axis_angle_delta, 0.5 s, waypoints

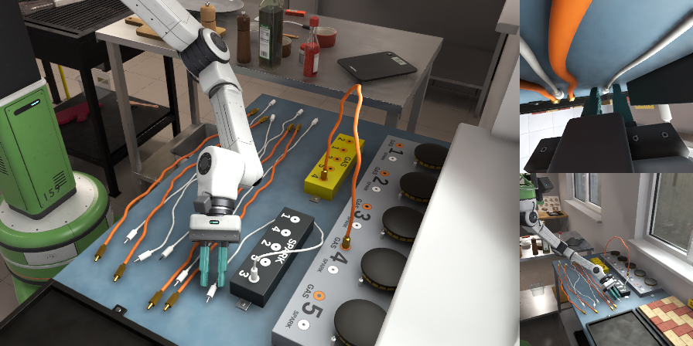R 805 -262 19, 35 -70 -62, 90 45 0, 22. Base. Camera 1152 -726 721, -37 70 -61, 88 48 1

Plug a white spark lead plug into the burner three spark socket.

position: 0.3 -0.6 -0.1; rotation: 0.00 0.00 -1.00 5.5; gripper: 0.0
base: 0.0 0.0 0.0
